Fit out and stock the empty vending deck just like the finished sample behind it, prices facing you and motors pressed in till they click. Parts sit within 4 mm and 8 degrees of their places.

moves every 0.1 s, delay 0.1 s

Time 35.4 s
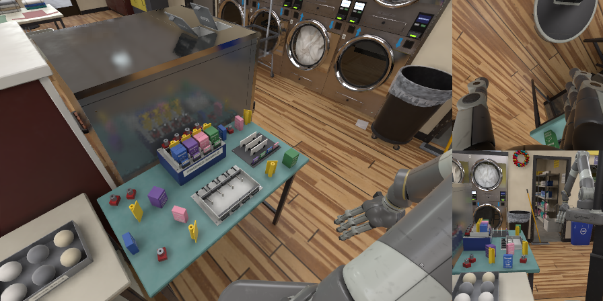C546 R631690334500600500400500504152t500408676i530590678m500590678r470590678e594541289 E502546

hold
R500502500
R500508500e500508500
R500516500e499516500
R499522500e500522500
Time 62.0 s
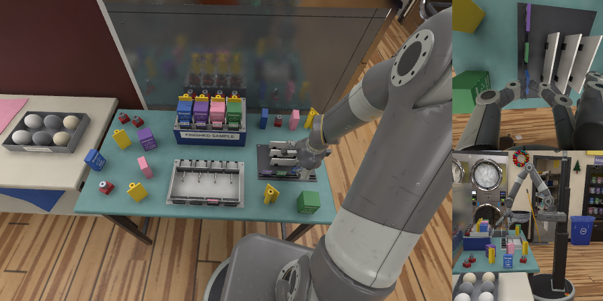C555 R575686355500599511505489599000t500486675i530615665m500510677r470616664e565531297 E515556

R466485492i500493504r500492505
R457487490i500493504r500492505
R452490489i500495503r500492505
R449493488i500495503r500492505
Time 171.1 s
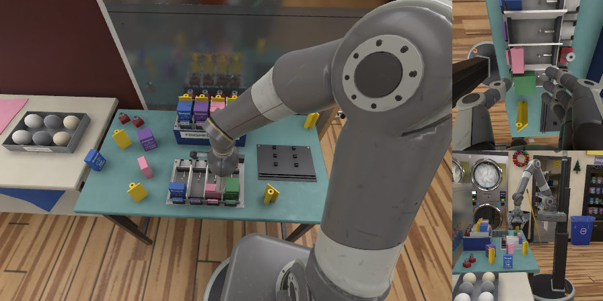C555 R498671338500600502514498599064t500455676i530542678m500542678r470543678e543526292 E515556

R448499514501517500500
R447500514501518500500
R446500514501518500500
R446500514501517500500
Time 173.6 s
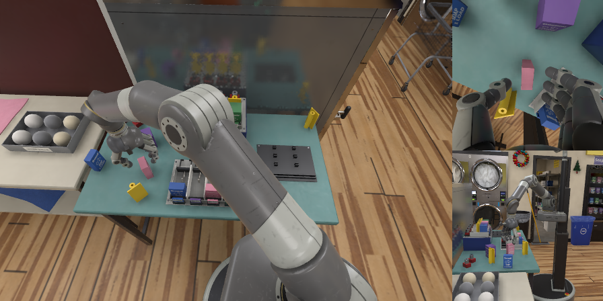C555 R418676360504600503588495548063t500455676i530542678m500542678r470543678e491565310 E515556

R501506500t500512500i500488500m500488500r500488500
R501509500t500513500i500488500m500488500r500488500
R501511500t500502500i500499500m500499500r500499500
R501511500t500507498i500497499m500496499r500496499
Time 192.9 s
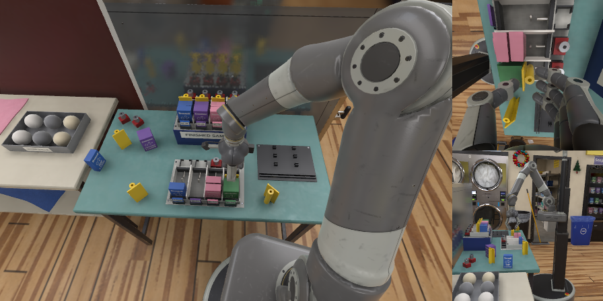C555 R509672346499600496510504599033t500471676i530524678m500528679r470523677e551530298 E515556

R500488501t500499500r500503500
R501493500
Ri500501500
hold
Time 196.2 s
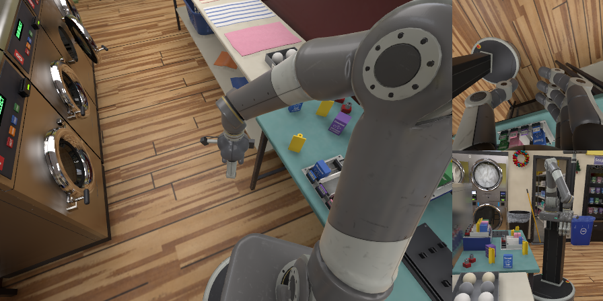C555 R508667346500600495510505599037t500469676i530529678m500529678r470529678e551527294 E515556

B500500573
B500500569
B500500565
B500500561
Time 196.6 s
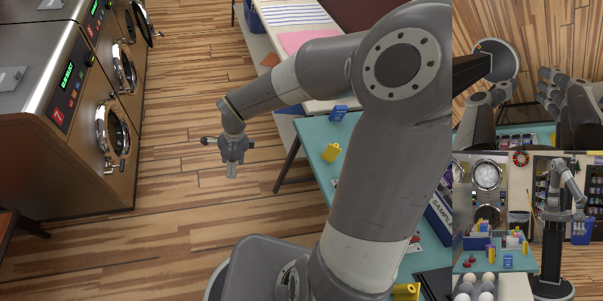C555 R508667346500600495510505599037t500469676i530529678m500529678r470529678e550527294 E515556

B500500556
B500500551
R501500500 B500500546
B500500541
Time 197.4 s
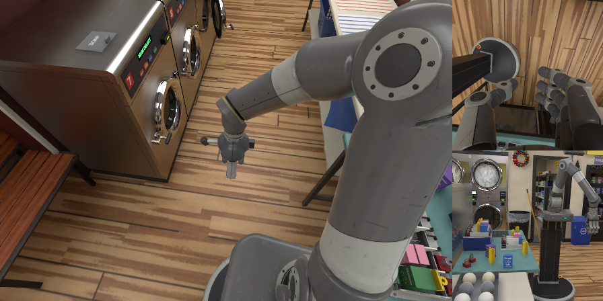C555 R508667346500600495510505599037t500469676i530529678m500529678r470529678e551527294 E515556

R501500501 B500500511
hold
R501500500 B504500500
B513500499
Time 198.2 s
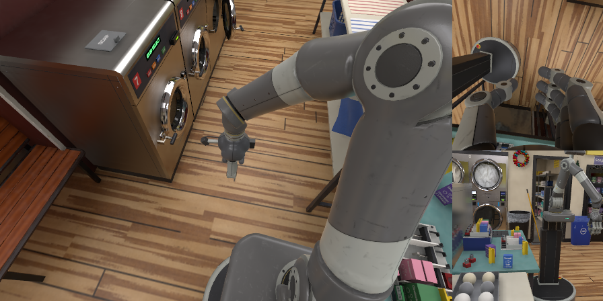C555 R509667346500600496510504599037t500469676i530529678m500529678r470529678e551527294 E515556

B555500498
B561500498
B564500498
B566500498
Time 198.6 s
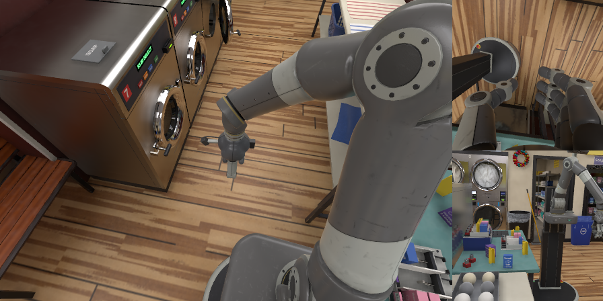C555 R509667346500600495510505599037t500469676i530529678m500529678r470529678e551527294 E515556

B568500498
B567500499
B565500499
B561500499
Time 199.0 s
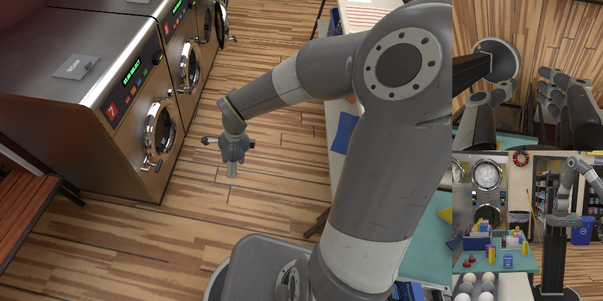C556 R509667346499600495510505599037t500469676i530529678m500529678r470529678e551528294 E515556

B556500499
B551500499
B543500499
B535500499
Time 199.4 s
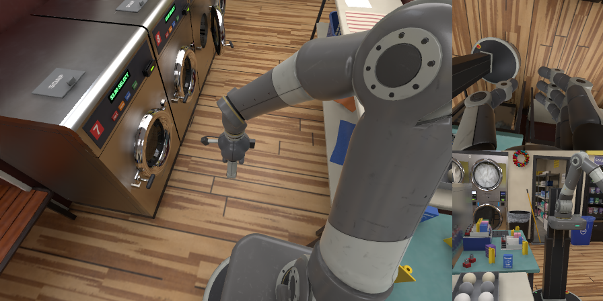C556 R509667346499600495510505599037t500469676i530529678m500529678r470529678e552528297 E515556

B526500499
B516500499
hold
B501500498
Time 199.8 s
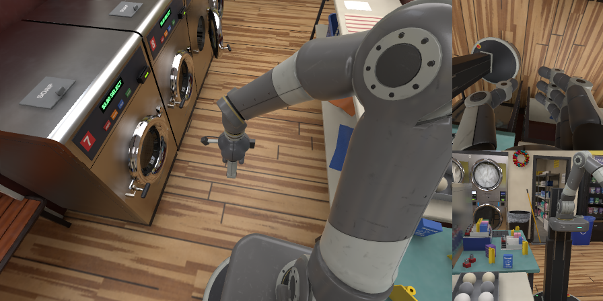C556 R509667346499600495510505599037t500469676i530529678m500529678r470529678e551528294 E515556

B500500492
B500500485
B499500479
B499500473
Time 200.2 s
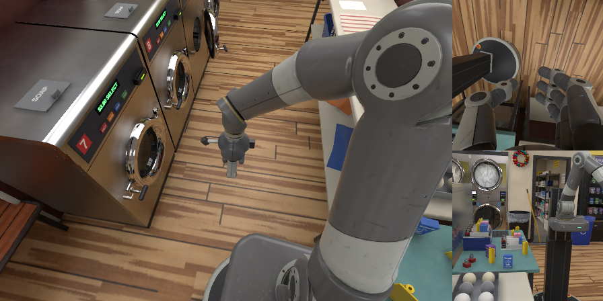C556 R509667346500600495510505599037t500469676i530529678m500529678r470529678e551527294 E515556

B500500467
R501500501 B500500462
B500500456
B500500451
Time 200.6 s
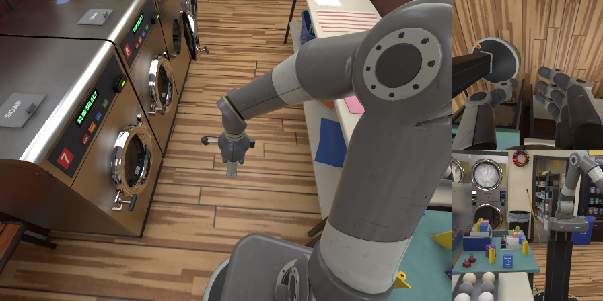C556 R509667346500600495510505599037t500469676i530529678m500529678r470529678e551527294 E515556

B500500446
R501500500 B500500442
B500500437
B500500433
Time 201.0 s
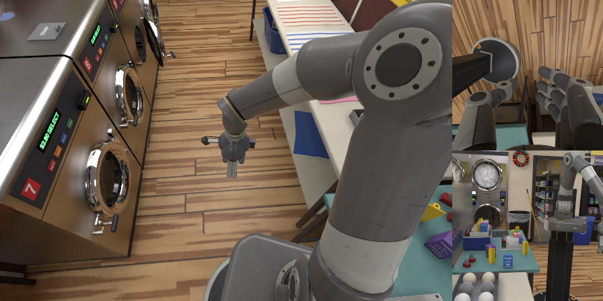C555 R509667346500600495510505599037t500469676i530529678m500529678r470529678e552527294 E515556

B500500429
B500500426
B500500424
B500500422
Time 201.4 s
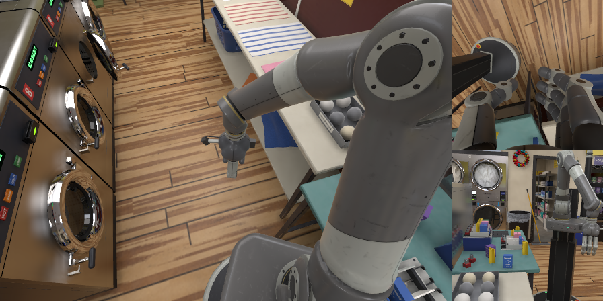C555 R509667346499600495510505599037t500469676i530529678m500529678r470529678e552527294 E515556

B500500419
R501500500 B500500417
B500500417
B500500416
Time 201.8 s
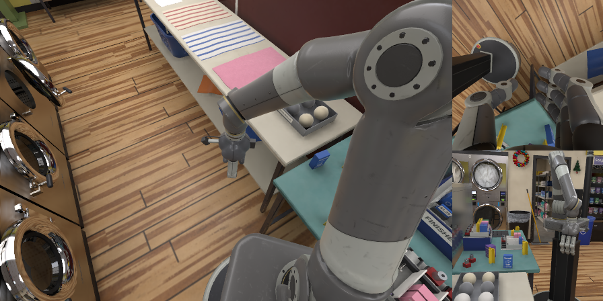C555 R509667346499600495510505599037t500469676i530529678m500529678r470529678e552527294 E515556

B500500415
B500500415
B500500417
B500500418
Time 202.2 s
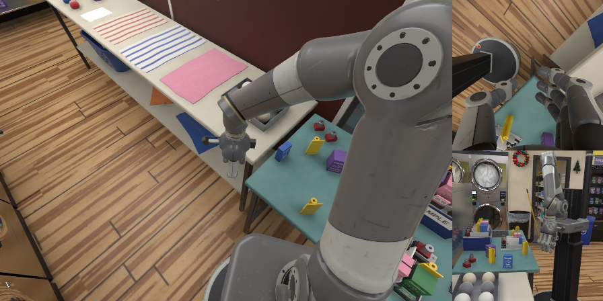C555 R509667346499600495510505599037t500469676i530529678m500529678r470529678e552528294 E515556

B500500419
B500500422
B500500424
B500500427
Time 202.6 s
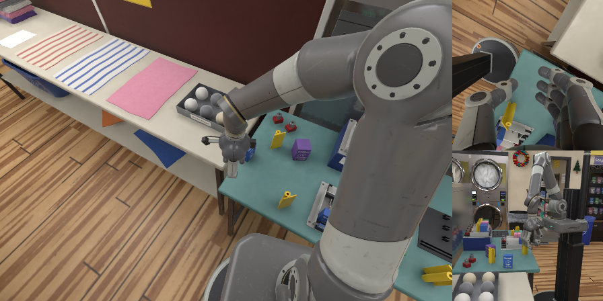C555 R509667346499600495510505599037t500469676i530529678m500529678r470529678e552528294 E515556

B500500430
B500500434
B500500439
B500500443
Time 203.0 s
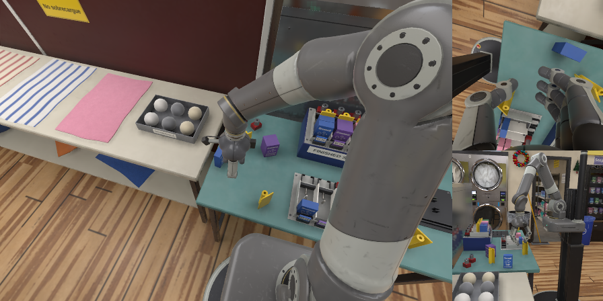C555 R509667346499600495510505599037t500469676i530529678m500529678r470529678e553528294 E515556

R499500500 B500500447
B500500452
B500500457
B500500463
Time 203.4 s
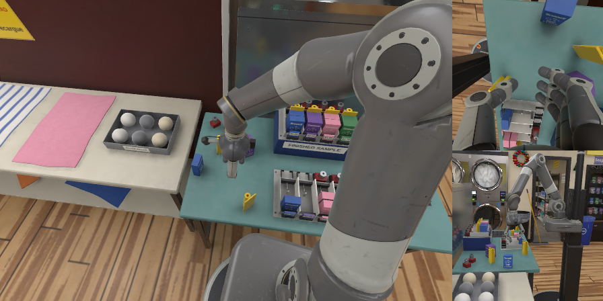C555 R509667346499600495510505599037t500469676i530529678m500529678r470529678e551528294 E515556

B500500469
B500500475
R499499499 B500500480
B500500486
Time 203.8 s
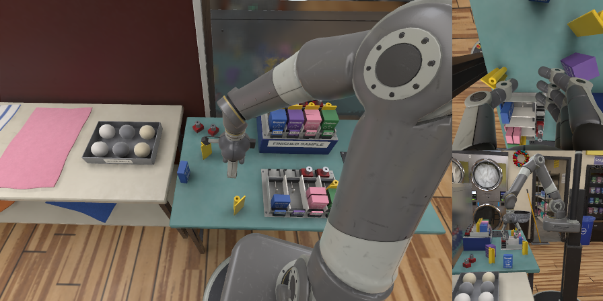C555 R509667347499600495510505599037t500469676i530529678m500529678r470529678e551528294 E515556

B500500493
hold
hold
E499500
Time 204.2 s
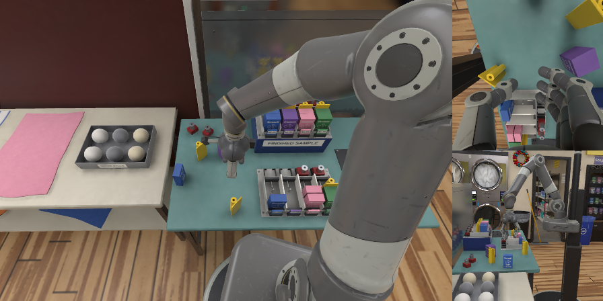C555 R509667346499600495510505599037t500469676i530529678m500529678r470529678e551527294 E515556

E484500
E456500
E424500
E405500
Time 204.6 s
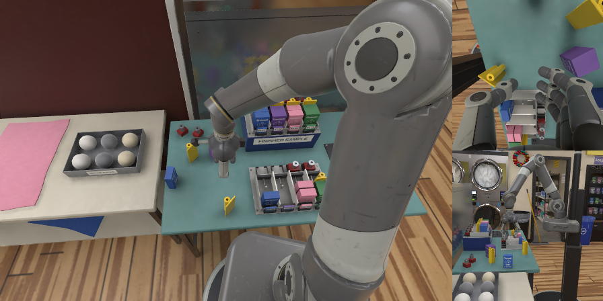C555 R497667346500600495499505600037t500469676i530529678m500529678r470529678e544527299 E509556

E405500
E426500
hold
hold
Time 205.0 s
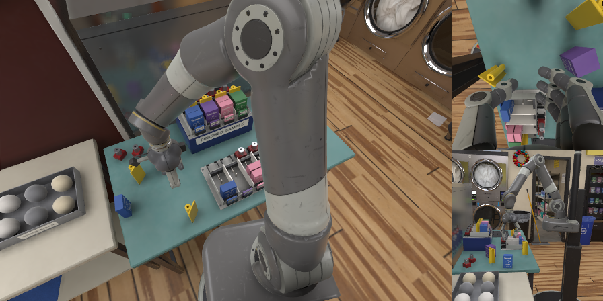C555 R454667336502600496462505593037t500469676i530529678m500529678r470529678e516527309 E488556

hold
hold
hold
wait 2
R494500505500497500500t500493500i500507500m500507500r500507500
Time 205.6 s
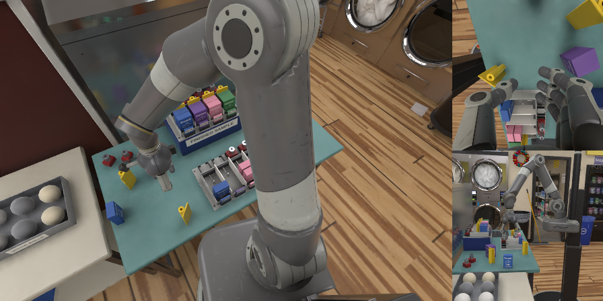C555 R450667334502600496459505591037t500469676i530529678m500529678r470529678e513527310 E486556

R486501511501493500500
R478503517501489501500
R473503521501485501500i500503500m500503500r500503500
R470502524501483501500
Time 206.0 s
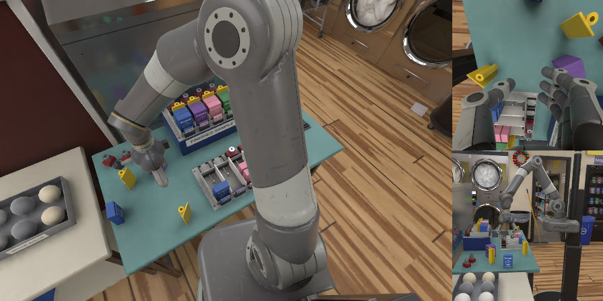C555 R443667339502600497447504585049t500462676i530535678m500535678r470535678e510530314 E486556

R467502525502483501500
R466503526502483501500
R466504526502482502500
R466504526501482502500
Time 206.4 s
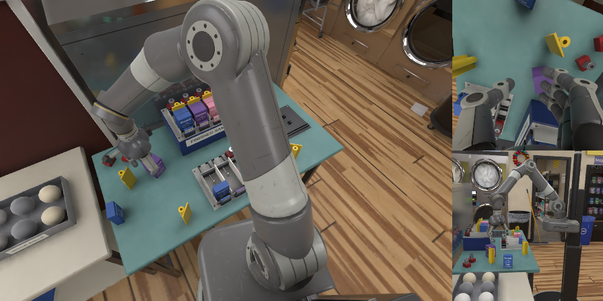C555 R428668351501600499427502568051t500462676i530536678m500536678r470536678e503539324 E486556

R466505526501482502500
R466507526502482502500
R466509526502482502500
R466511526501482502500
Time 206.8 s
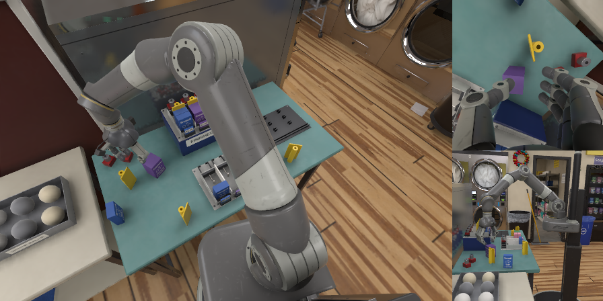C555 R413671362499600500411499545051t500462676i530536678m500536678r470536678e495550332 E486556

R467513526501483502500
R468514525501484503500
R471513523501485503500
R476513519501487502500
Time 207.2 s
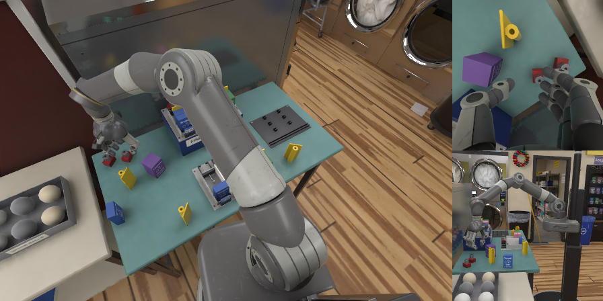C555 R398677373497600500402497520051t500462676i530536678m500536678r470536678e485565338 E486556

R482513514501490502500
R490513507
R497512503501498501500
R500508500
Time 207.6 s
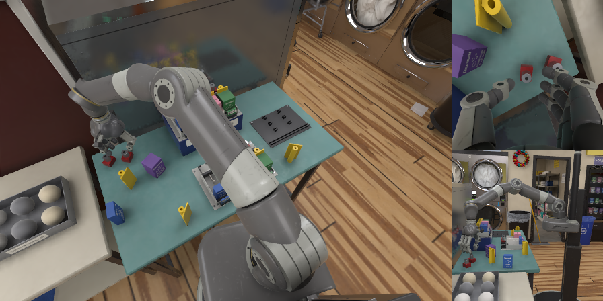C555 R392683378495600500400495508051t500462676i530536678m500536678r470536678e479576340 E486556

R500503500
R500501500
hold
hold
hold
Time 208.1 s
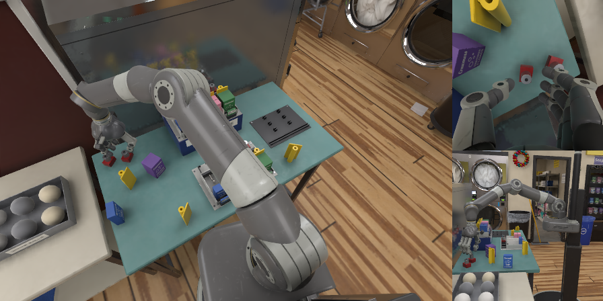C555 R392684379495600500400495507051t500462676i530536678m500536678r470536678e478578341 E486556

R500503500500496500500t500505500i500495500m500496500r500496500
R500508501501492500500t500513500i500487500m500488500r500488500e502507505
R500512501501493500500m500488500e501509505
R501514501500496500500t500513500i500487500m500488500r500488500
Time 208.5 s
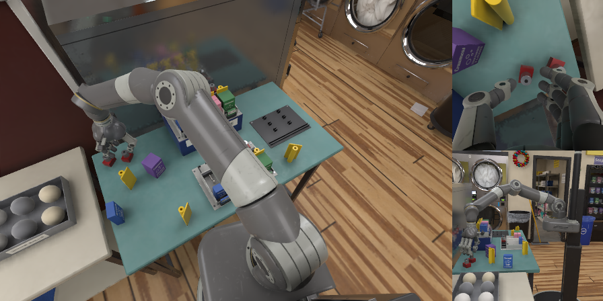C555 R392687379495600501400495500038t500468676i530529679m500530678r470530678e479579342 E486556

R501513500t500504499i500498500m500498500r500499500
R500512500t500508497i500495499m500496499r500496499
R500508500t500502500i500499500m500499500r500499500
R500504500t500507498i500495499m500495499r500496499
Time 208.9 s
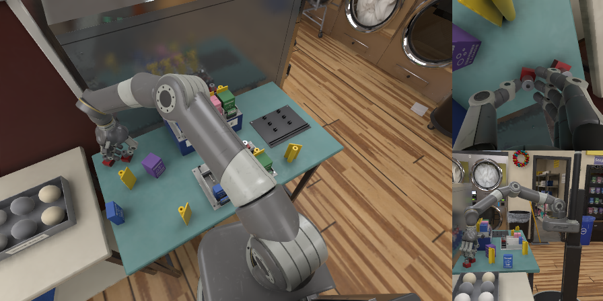C555 R392692379495600500400495498023t500477675i530522678m500523678r470523678e478583343 E486556

Rt500512497i500493498m500492498r500494499
Rt500516494i500492497m500490497r500492498
Rt500514495r500494498
Ri500496499m500488497r500496499
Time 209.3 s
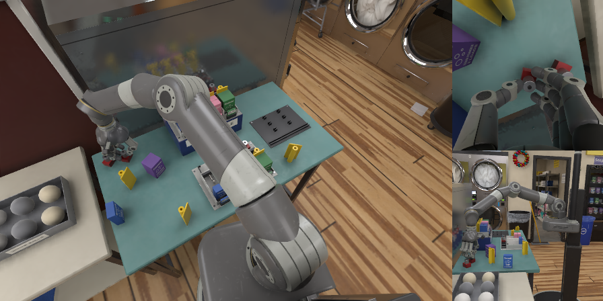C555 R392693379495600500400495498020t500481675i530514676m500524678r470517676e478583343 E486556

R500500500t500508497i500499500m500489497r500499500
R500492500t500506498r500501500
R501484499t500504499i500502501m500490497r500502501
R506477497500501500500t500503499
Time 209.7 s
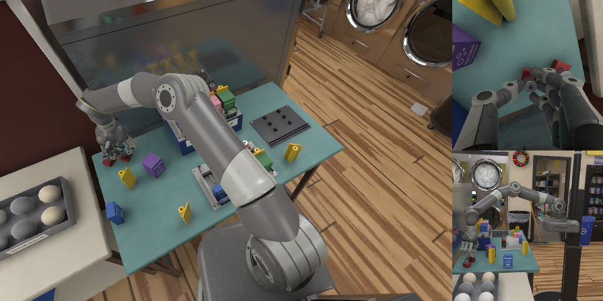C556 R392691379495600500400495498020t500482674i530512676m500526679r470515676e478582342 E486556

R512474494500503500500t500503499i500502501r500502501
R520471492500505500500t500502500i500502501m500491498
R528470489500507500500
R536468487499509500500m500490497r500501500
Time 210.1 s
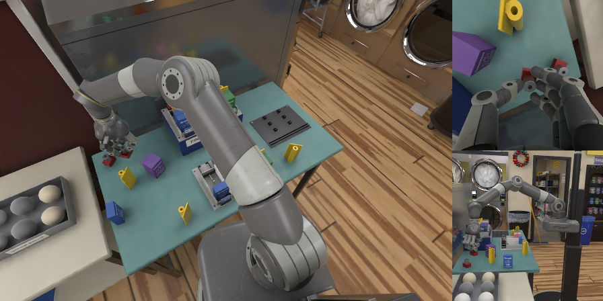C555 R399679376494600501400494504021t500480675i530514677m500525679r470517677e484571341 E486556

R541468486499511500500m500492498
R545473486499512499500m500493498
R548479486499512499500t500503499i500501501r500501501e536464486
R550488488499513499500t500502499m500494499e535469486
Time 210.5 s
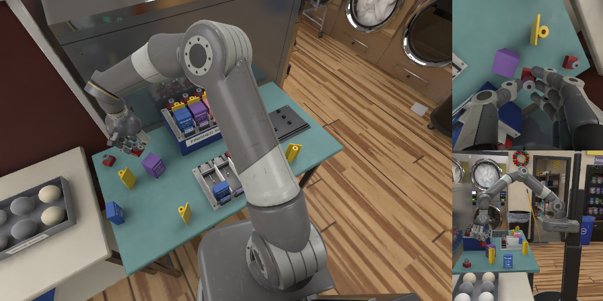C555 R414668371494600502402494518021t500479676i530515677m500524679r470518677e499552336 E486556

R553495491499514499500i500502500e533473484
R554500493499514499500i500501500r500501500e530477484
R554502495499514499500t500502499i500501500m500495498
R554505497499514499500
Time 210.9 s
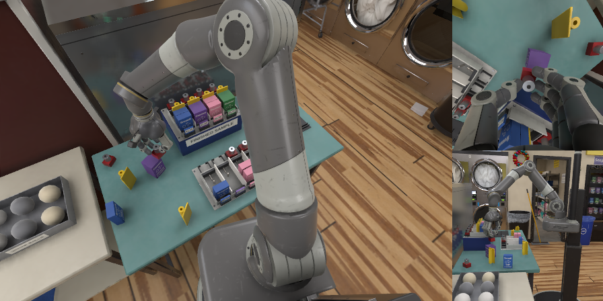C555 R440665366495600503409494540022t500478676i530517677m500523679r470519678e514539329 E486556

R554508500499513500500
R553509503500513500500t500504499m500494498
R553509505500514499500t500506499i500499500r500499500
R552510507499513499500t500506498m500493498
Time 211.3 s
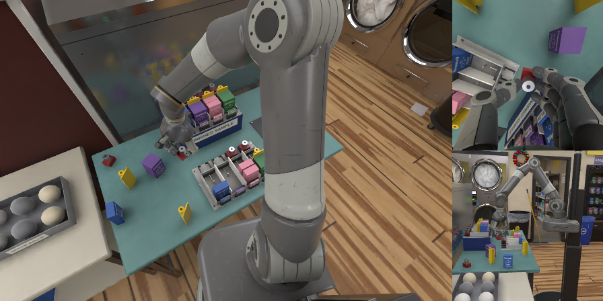C555 R463669366495600504419494558022t500478676i530517678m500523679r470519678e524532322 E486556

R551510509499513500500
R548511510500512499500m500494499
R542512510500510499500t500503499e516501503
R533514509500508499500t500502499i500501500m500494498r500501500
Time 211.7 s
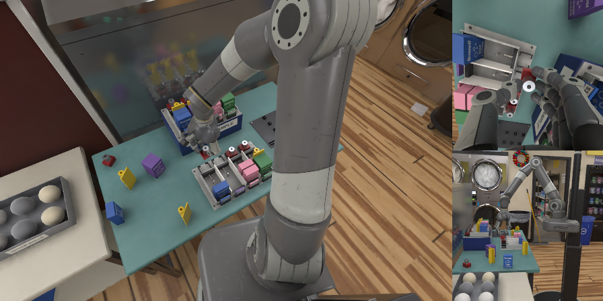C555 R485673370496600504431495573021t500479676i530516678m500524679r470518678e532530320 E486556

R525515508500506500500m500494498
R514519504500504500500m500495498
R505523501m500495498
R500521500t500504499i500499500m500494498r500499500
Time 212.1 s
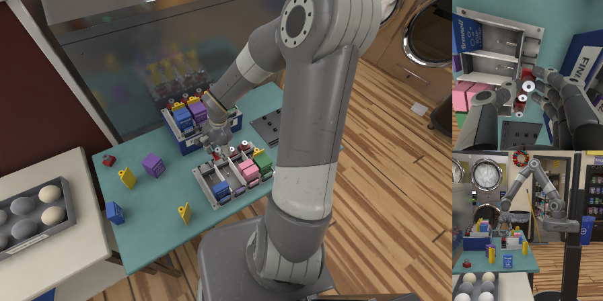C555 R494681373496600504438495578022t500478676i530517678m500523679r470519678e536533324 E486556

R499515500t500505499m500493498
R500508500t500506498
hold
R500500500t500504499
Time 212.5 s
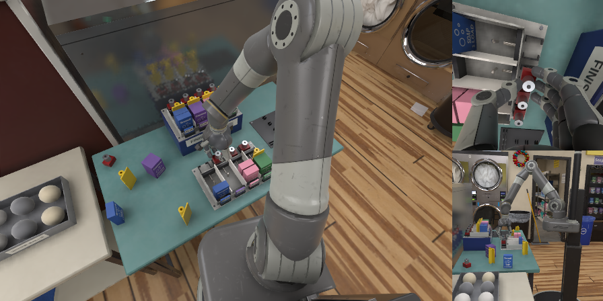C555 R494687373497600504438495578021t500479676i530516678m500523679r470518678e534537329 E486556

R500500499m500494498
Rt500503499i500501500r500501500
Rt500503499
Rt500502499m500495499
hold
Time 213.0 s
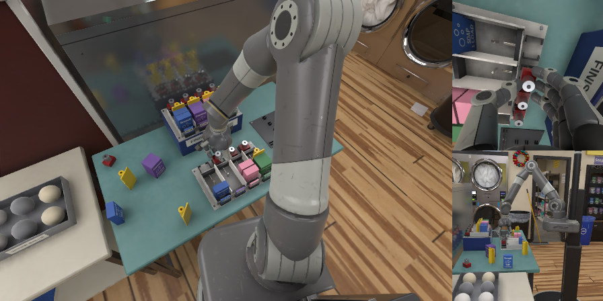C555 R494687373497600504438495578021t500478676i530516678m500523679r470519678e534537329 E486556

Rt500503499
R501500500t500504499m500494498
R501501500499499499500t500505499r500499500
R501503500i500499500
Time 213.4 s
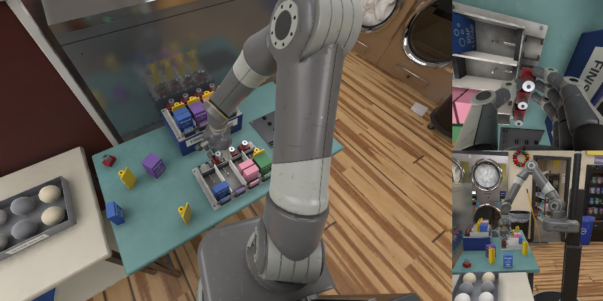C555 R494687373497600504438495578022t500478676i530517678m500523679r470519678e534537329 E486556

R500504500
R500504500t500503499
R500505500i500501500m500495498r500501500
R500505500t500502499
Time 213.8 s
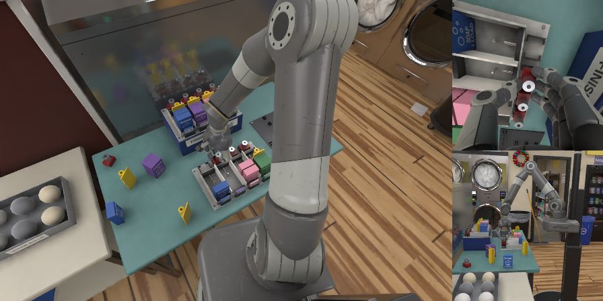C555 R495689373498600503437496577021t500479676i530516678m500523679r470518678e533538330 E486556

R500505500m500495499
Rt500502499
R500501500t500503499m500494499
Rt500504499
